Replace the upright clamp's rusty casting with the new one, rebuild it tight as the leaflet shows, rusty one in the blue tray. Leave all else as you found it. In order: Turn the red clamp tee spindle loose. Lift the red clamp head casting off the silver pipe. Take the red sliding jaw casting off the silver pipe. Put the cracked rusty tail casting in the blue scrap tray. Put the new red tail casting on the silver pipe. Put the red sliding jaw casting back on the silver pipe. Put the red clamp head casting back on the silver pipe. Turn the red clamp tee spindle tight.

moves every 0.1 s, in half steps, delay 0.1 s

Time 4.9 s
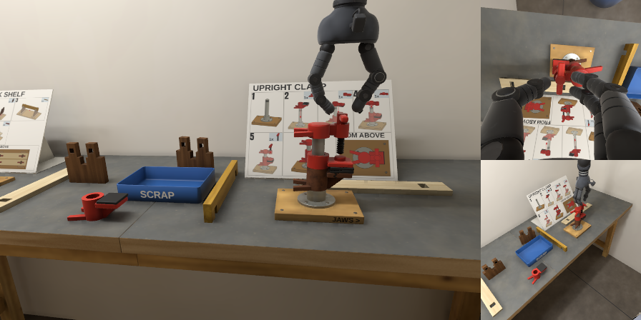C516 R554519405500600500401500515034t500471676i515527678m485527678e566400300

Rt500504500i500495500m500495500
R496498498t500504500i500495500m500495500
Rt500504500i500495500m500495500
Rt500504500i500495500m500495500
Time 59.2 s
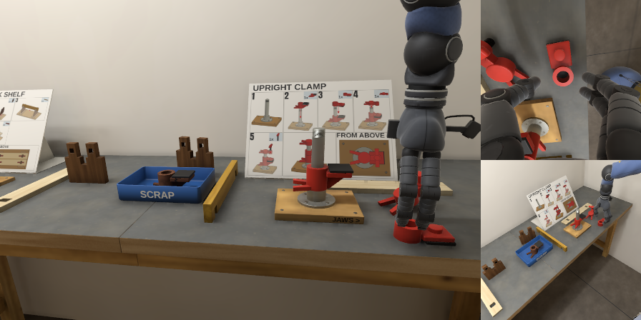C516 R577561374500600500463500407075t500451676i515548678m485548678e592431276

R498508498t500505500i500495500m500495500
R498520496
R498528496t500505500i500495500m500495500
R498530498t500505500i500495500m500495500
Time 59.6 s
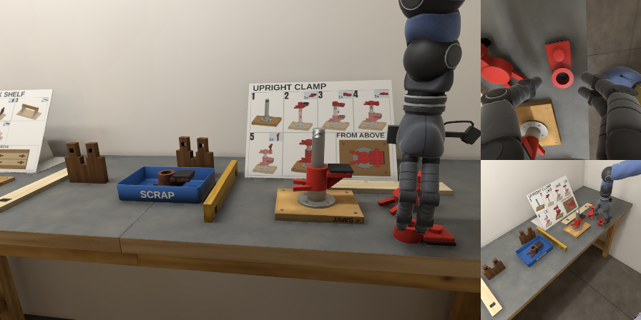C516 R577564374500600500463500407067t500455676i515544678m485544678e592432276

R498524500t500505500i500495500m500495500
R498514500t500505500i500495500m500495500
R498506498t500505500i500495500m500495500
Rt500505500i500495500m500495500
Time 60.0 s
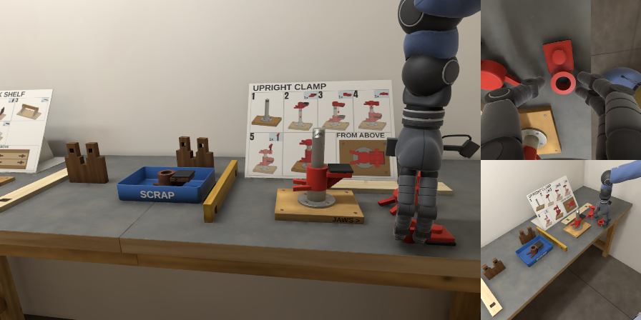C516 R577570374500600500463500407057t500460676i515539678m485539678e592435277

Rt500505500i500494500m500495500
Rt500505500i500494500m500495500
Rt500505500i500494500m500495500
Rt500505500i500494500m500495500
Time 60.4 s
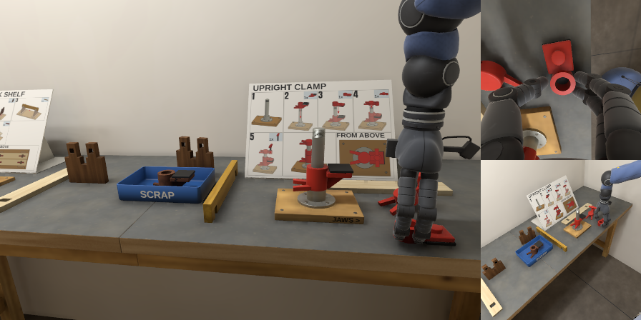C516 R577570374500600500463500407045t500466676i515533678m485533678e592436277

Rt500505500i500499500m500495500
Rt500505500m500495500
Rt500499500m500495500
Rt500510497i500489497m500492498
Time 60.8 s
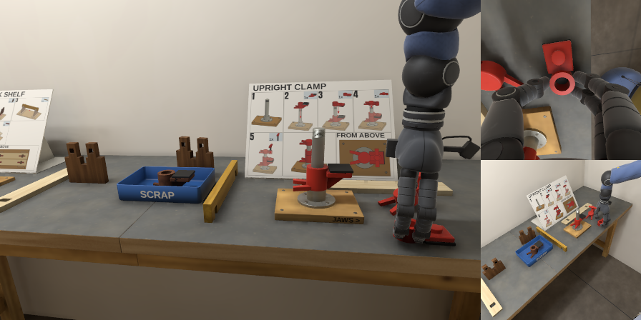C516 R577570374500600500463500407038t500470677i515532679m485529678e592436277

Rt500520493i500482495m500485495
Rt500520493i500484495m500487495
R496492500t500522492i500483495m500485495
R496474500
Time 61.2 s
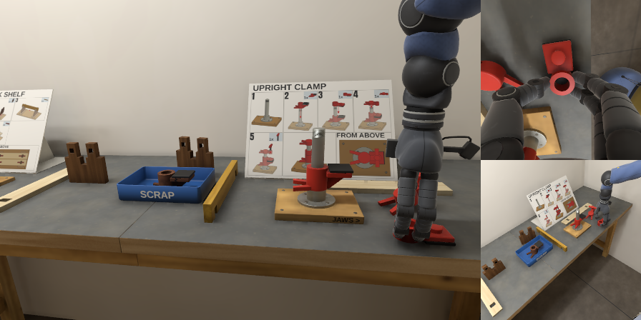C516 R577570374500600500463500407035t500471676i515529678m485527678e592436277

R496450500
R496424500t500523491i500481494m500483494e497464492
R494406502t500526489i500479493m500481493e495452490
R489398507t500529488i500477492m500479493e492452497
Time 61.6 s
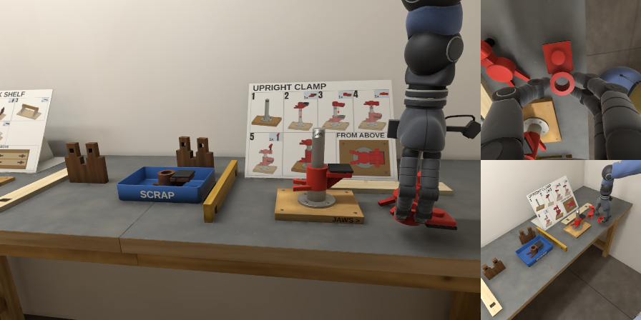C516 R577559374500600501463501407034t500471676i515529678m485527677e592431275

R483398513i500476492m500478493e486454505
R478400522498500500500e481456516
R470402528e478456522
R463406535e474458530
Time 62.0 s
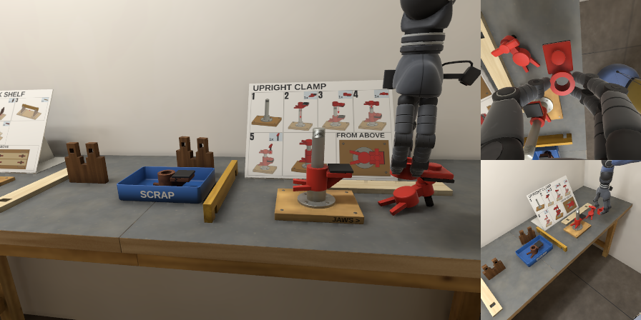C516 R572535379500600501462501407034t500472676i515529678m485527677e589417275

R457412540e469460539
R449420546e462460547
R442430553e448446556
R436446559e443452565
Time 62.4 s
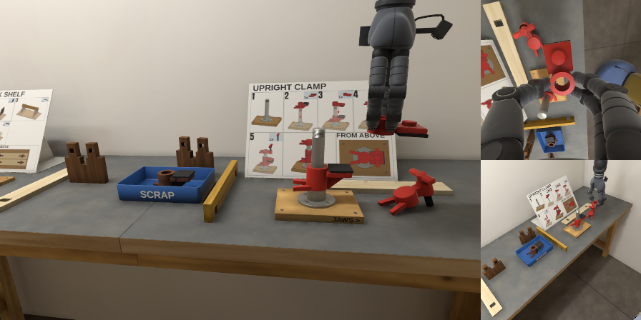C516 R564521387500600501462500407034t500472676i515529678m485527677e583410281

R431458564500502500500e445470569
R431474564
R435486561
R446502550
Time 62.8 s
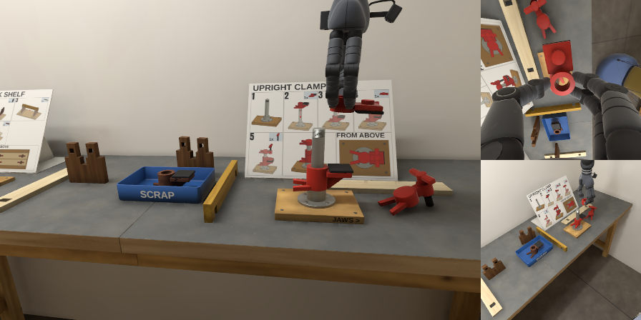C516 R548514402500600500461500408034t500472676i515529678m485527677e569402297

R457514538
R474526520
R489532507
R498520500
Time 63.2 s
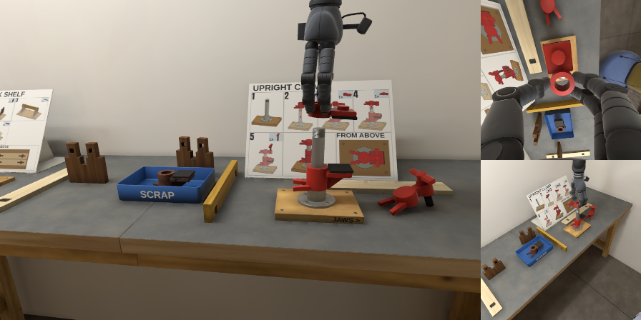C516 R543519408500600500462500408034t500472676i515529678m485527677e566406304

hold
R496496498
hold
hold
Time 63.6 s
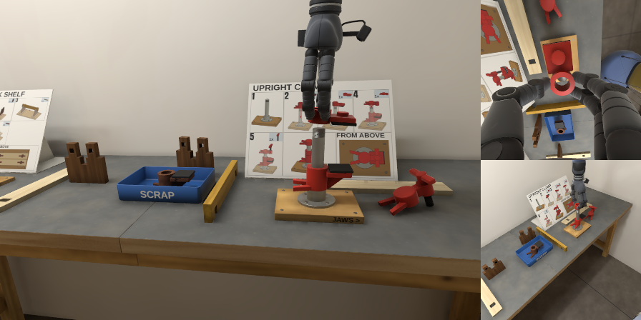C516 R543520408500600500462500408034t500472676i515529678m485527677e566407304

hold
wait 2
R494500498493498487500
R494506498490498477500
R490508501493498483500e457492542
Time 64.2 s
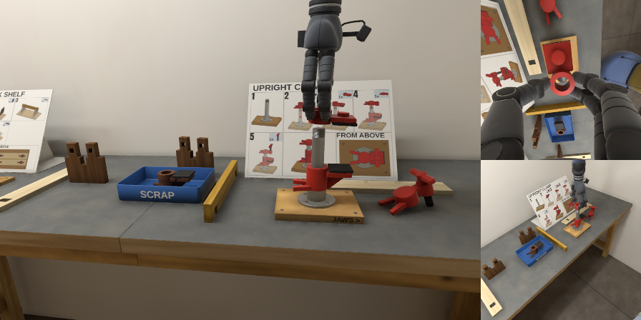C516 R543521408505600498462500407034t500472676i515529678m485527677e562405308

R496508498
R500506496
R500508496500500498500
R498508498
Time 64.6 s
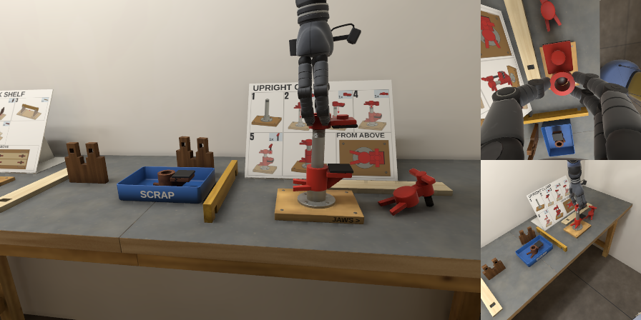C516 R543524407510599496463500407034t500472676i515529678m485527677e560405310

R496506500
hold
R498500498
hold
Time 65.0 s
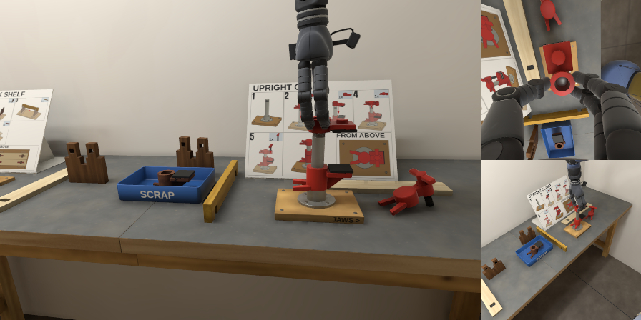C516 R542525408510599496463500407034t500472676i515529678m485527677e560406311

hold
R498516498
R498538498
R498554498
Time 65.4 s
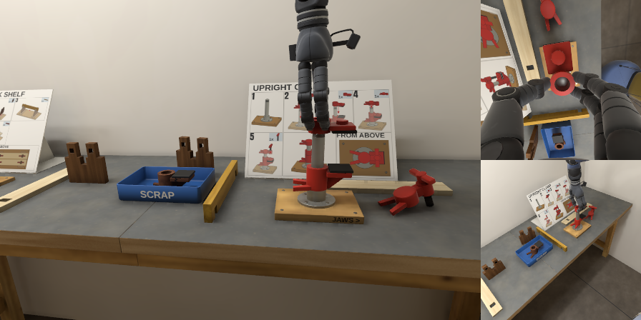C516 R542528408510599496463500407034t500472676i515529678m485527677e560409311

R498556498
R498554498
R498546498
R498536496
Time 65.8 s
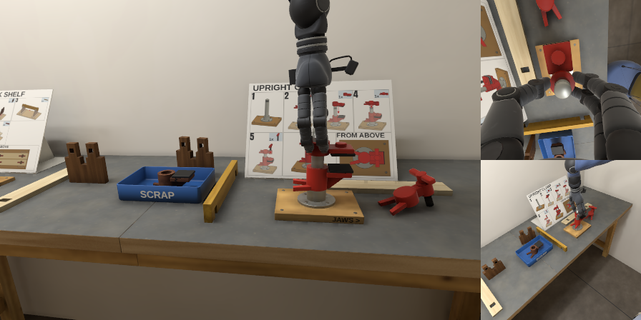C516 R543539408510599495463499407034t500472676i515529678m485527677e561414313

R498522498e497518510
R498508498e495508508
Re496506506
R498498498
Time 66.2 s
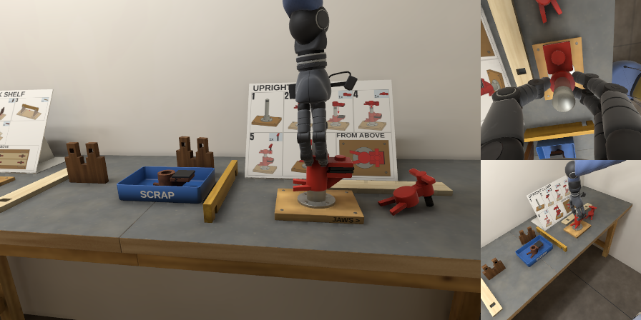C516 R543545408510599495463500407034t500472676i515529678m485527677e561417314

hold
R498498498500500500500t500522492i500482494m500483495
Rt500508498i500494499m500494499
R498496498t500499500i500501500m500501500
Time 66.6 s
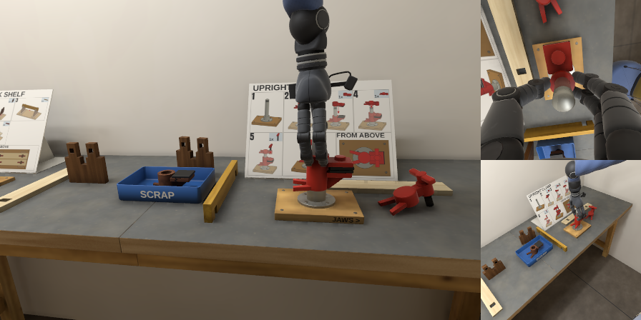C516 R543545408510599496463500407034t500471676i515529678m485527677e562418314

Rt500498500i500502500m500502500
R498492498t500497500i500503500m500503500
R496472498t500496500i500504500m500504500
R496450498t500487500i500511500m500513500
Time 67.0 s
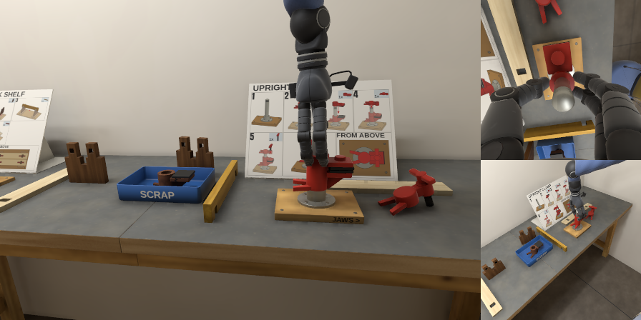C516 R543543408510599496463500407042t500467676i515532679m485531678e562417313

R496428500t500483500i500516499m500518500
R498416500m500514500e486456495
R496414500
R502420498498498498500i500503500
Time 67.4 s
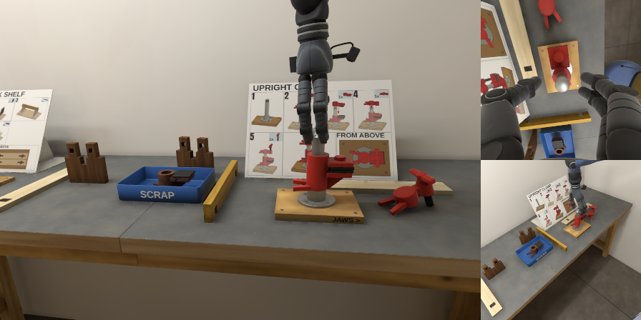C516 R543529408510599496463500407072t500452676i515546678m485546678e561410311

R530442494500492496500
R559466491499486492500
R581488486501480486500
R587504485501474482500
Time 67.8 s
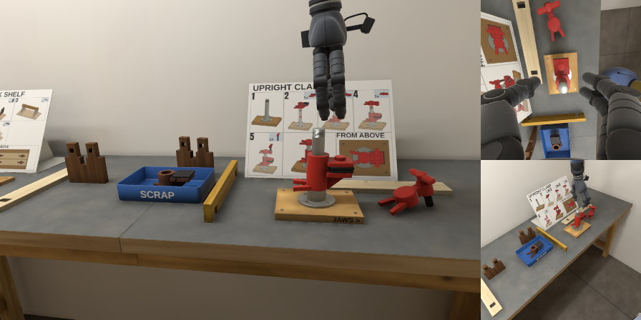C516 R552519406514599497470501405075t500451676i515548678m485547678e561402307

R585526485500468478500e509500489
R579544488498464476500e506506498
R569564487498464476500e507522508
R557578489496468478500e511540511
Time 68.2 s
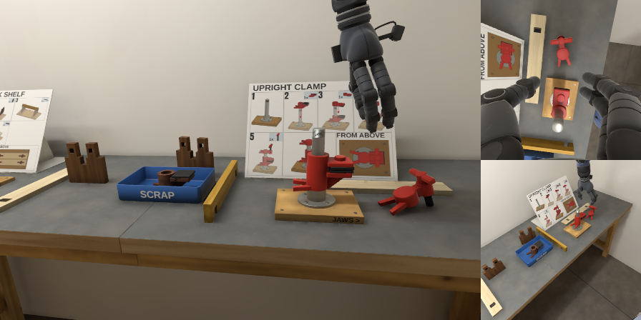C516 R570526404529596501494503400075t500451676i515548678m485548678e563401304

R545586490498476480500e525570510
R534584493499482486500e527578510
R520572494499490492500e525576508
R506550498e520564504
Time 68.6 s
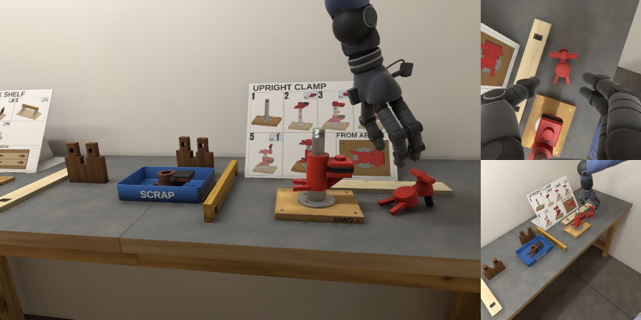C516 R581544402539592504510500401075t500451676i515548678m485548678e567412305

R498524498e514546503
R496506498e504522504
hold
hold
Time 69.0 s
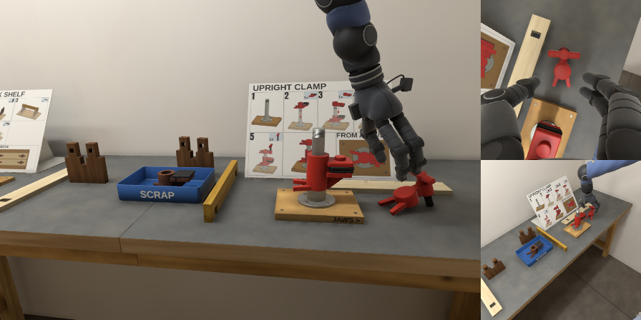C516 R581549402540592504511500401075t500451676i515548678m485548678e570420305

hold
hold
R508520499t500505500i500495500m500495500
R518542501498500498500
R526560500t500505500i500495500m500495500e507558511
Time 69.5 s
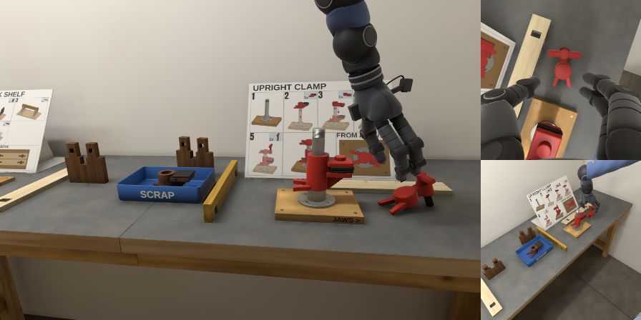C516 R582550402540592504511500401074t500451676i515547678m485547678e570421306

R528562502t500505500i500495500m500495500e518574501
R524554498t500505500i500495500m500495500e518568497
R516536499502500500500t500505500i500495500m500495500e508540499
R504512500t500504500i500495500m500495500e502520502
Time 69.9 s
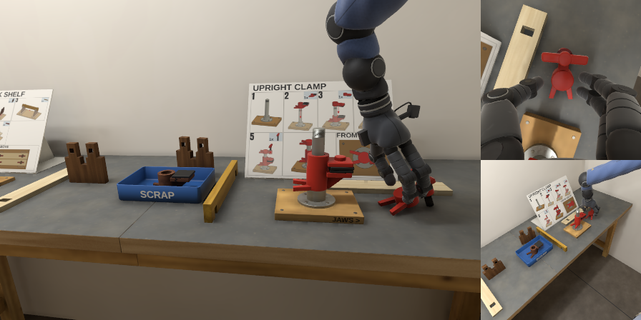C516 R588565403540591503511499401059t500459676i515540678m485540678e573434307

Rt500504500i500495500m500495500
R496496498t500504500i500495500m500495500
Rt500504500i500495500m500495500
Rt500504500i500495500m500495500
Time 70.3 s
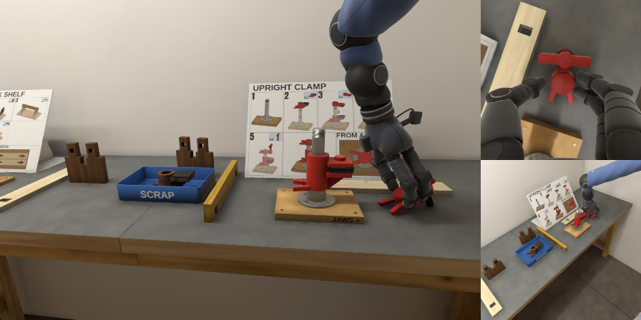C516 R589566403540591504511499401050t500463676i515536678m485535678e573434307

Rt500504500i500495500m500495500
Rt500504500i500495500m500495500
Rt500504500i500499500m500501500
Rt500504500i500501500m500501500
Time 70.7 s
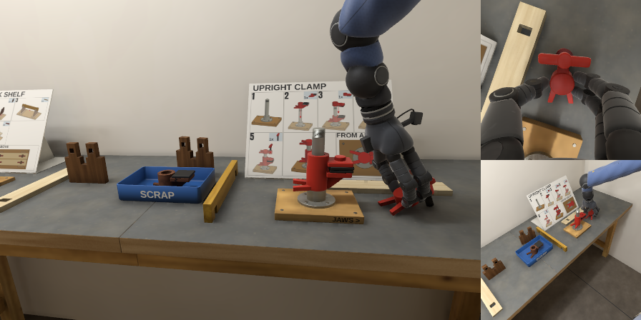C516 R589566403540591504511499401041t500467676i515531678m485531678e573434306

Rt500505499i500495499m500495499
Rt500516495i500485496m500484496
Rt500526489i500476492m500476492
R498492500t500528488i500475491m500475491
R498472500t500529488i500475491m500475492
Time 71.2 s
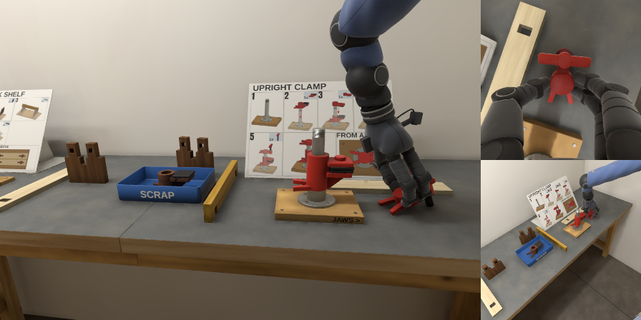C516 R589566403540591504511499401037t500470676i515529678m485529678e573434307

R496444500i500474491m500476492
R490412501
R480390500500502500500
R470382502500504506500e493444491
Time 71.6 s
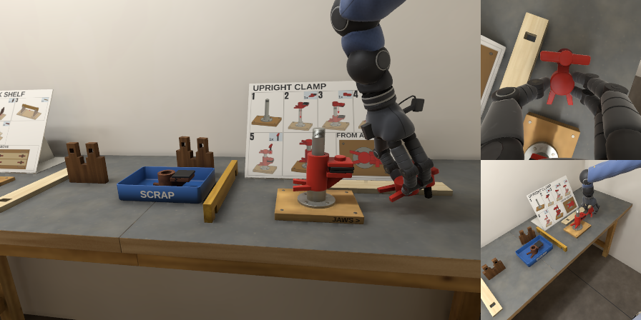C516 R588554403540592504511500401035t500471676i515529678m485528677e573426303

R462386503501508512500e493450491
R458390505501510516500e491452491
R452394506501512518500e480436496
R448392506500512520500e478436496
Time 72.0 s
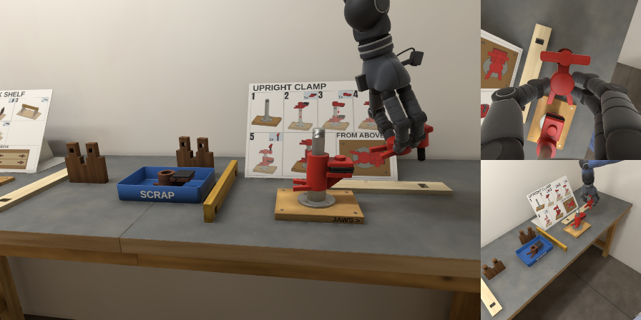C516 R580531404531595504505502400035t500471676i515529678m485528677e572412300

R444394506500514522500e474438500
R432406507500514524500e472446504
R420420508500516524500e473460510
R406444509498514522500e469466514
